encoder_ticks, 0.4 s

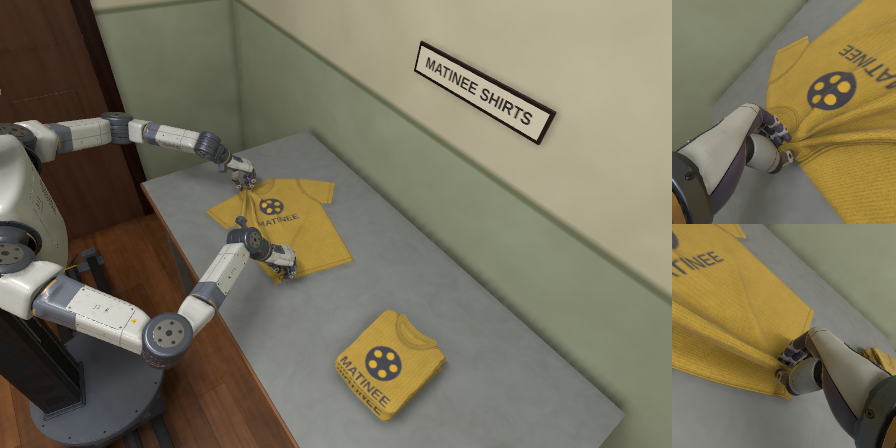R joints 63 39 -72 89 41 -65 53, 659 -191 15, 0 0 -100, 100 0 0, 2, tips 16 40 123, 21 59 125, 4 57 125, -12 54 121, -28 56 109. L joints 63 40 -68 86 43 -65 48, 671 211 29, 0 -1 -100, -100 -1 0, 13, tips 15 -33 124, 21 -61 125, 4 -62 125, -12 -62 122, -28 -61 109. Torso joints 635. Base. Camera 391 -936 1026, 36 60 -71, 89 -44 8
2766,2493,1233,3056,2514,1308,2646,2,16,40,123,21,59,125,4,57,125,-12,54,121,-28,56,109,2768,2501,1269,3031,2541,1305,2597,13,15,-33,124,21,-61,125,4,-62,125,-12,-62,122,-28,-61,109,635,0,0,2048

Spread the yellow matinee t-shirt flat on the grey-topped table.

2765,2492,1232,3054,2514,1309,2645,0,16,48,120,20,54,123,4,53,124,-12,54,122,-28,56,109,2768,2500,1269,3030,2541,1305,2597,25,15,-25,124,21,-69,125,4,-68,125,-12,-69,122,-28,-71,109,635,0,0,2048
